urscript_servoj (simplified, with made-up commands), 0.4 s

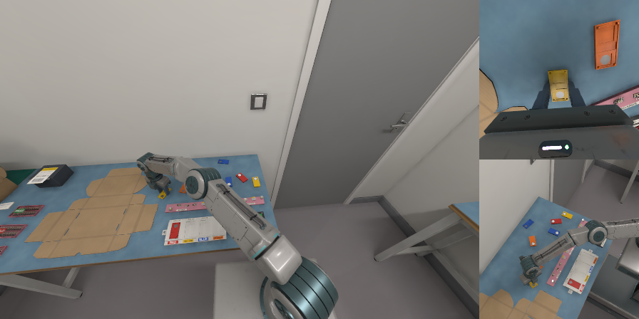R joints -38 77 34 37 -35 71 -100, 544 529 15, 0 0 -100, -37 -93 0, 35. Torso joints 537. Base. Camera 6 146 734, 73 -4 -68, -5 -100 0
servoj([-0.6560, 1.3519, 0.5966, 0.6483, -0.6132, 1.2473, -1.7394])
rq_move(173)
set_torso([0.537])
set_base([0.000, 0.000, 0.0000])

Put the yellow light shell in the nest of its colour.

servoj([-0.6502, 1.3248, 0.5970, 0.6703, -0.6077, 1.2548, -1.7258])
rq_move(178)
